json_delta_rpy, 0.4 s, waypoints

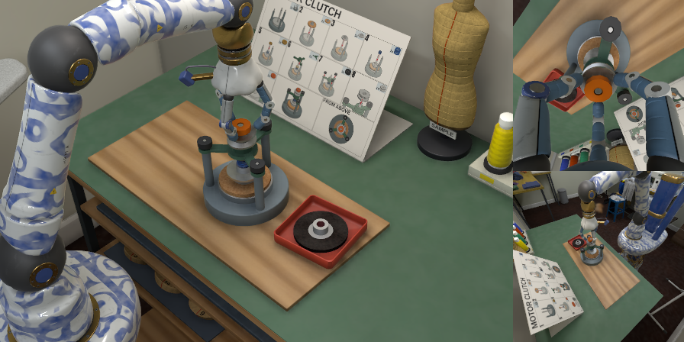R 517 -10 995, 0 0 -100, 93 37 0, 48, tips 0 -32 147, 27 16 147, -28 16 147. Base. Camera -227 -881 1872, 50 56 -66, 71 -70 -5

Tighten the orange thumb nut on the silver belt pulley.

{"arm": {"position": {"x": -0.6, "y": -0.7, "z": 0.8}, "rotation": {"roll": -0.1, "pitch": -0.1, "yaw": 47.6}, "grip": 0.33, "thumb": {"thumb_x": 0.0, "thumb_y": -0.1, "thumb_z": 0.0}, "index": {"index_x": -0.4, "index_y": 0.5, "index_z": -0.1}, "middle": {"middle_x": -0.1, "middle_y": 0.1, "middle_z": -0.1}}, "base": {"forward": -0.2, "left": 0.0, "turn_left": 0.0}}
